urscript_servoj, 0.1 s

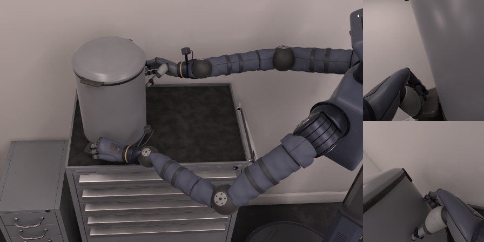R joints 75 -15 -78 43 10 -33 138, 729 261 232, 37 85 -37, 92 -39 3, 85, tips 15 -3 126, 20 95 126, 4 98 125, -12 93 122, -28 94 107. L joints 27 44 -22 68 -25 -24 97, 710 523 64, 72 7 -69, -55 -55 -63, 0, tips 21 -44 80, 18 -46 124, 6 -43 74, -10 -40 66, -22 -38 60. Torso joints 830. Camera -167 1145 1272, 44 -55 -71, -76 -65 4
servoj([1.3164, -0.2694, -1.3688, 0.7452, 0.1812, -0.5730, 2.4142]) # right
rq_move(30) # right
set_thumb([0.015, -0.003, 0.126]) # right
set_index([0.020, 0.095, 0.126]) # right
set_middle([0.004, 0.098, 0.125]) # right
set_ring([-0.012, 0.093, 0.122]) # right
set_little([-0.028, 0.094, 0.107]) # right
servoj([0.4772, 0.7599, -0.3874, 1.1796, -0.4381, -0.4110, 1.6969]) # left
rq_move(255) # left
set_thumb([0.021, -0.044, 0.080]) # left
set_index([0.018, -0.046, 0.124]) # left
set_middle([0.006, -0.043, 0.074]) # left
set_ring([-0.010, -0.040, 0.066]) # left
set_little([-0.022, -0.038, 0.060]) # left
set_torso([0.830])

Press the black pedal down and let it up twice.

servoj([1.3148, -0.2814, -1.3696, 0.7246, 0.1754, -0.5669, 2.4176]) # right
rq_move(70) # right
set_thumb([0.015, 0.000, 0.126]) # right
set_index([0.020, 0.093, 0.126]) # right
set_ring([-0.012, 0.094, 0.122]) # right
servoj([0.4745, 0.7317, -0.3815, 1.1286, -0.5223, -0.3769, 1.7614]) # left
set_index([0.017, -0.049, 0.124]) # left
set_middle([0.006, -0.043, 0.075]) # left
set_ring([-0.010, -0.040, 0.067]) # left
